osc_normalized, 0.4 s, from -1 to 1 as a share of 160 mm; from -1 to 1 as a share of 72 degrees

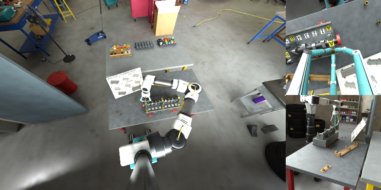R 451 -142 186, 0 0 -100, 73 68 0, 12, tips 0 -12 199, 10 6 200, -12 7 199. Base. Camera 45 -23 1136, 45 -10 -89, -23 -97 0

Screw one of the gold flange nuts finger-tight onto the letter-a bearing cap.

[0.006, -0.002, -0.010, 0.001, 0.002, -0.301, 1.00, 0.000, 0.000, 0.000, 0.000, 0.000, 0.000, 0.000, 0.000, 0.000, 0.000, 0.000, 0.000]
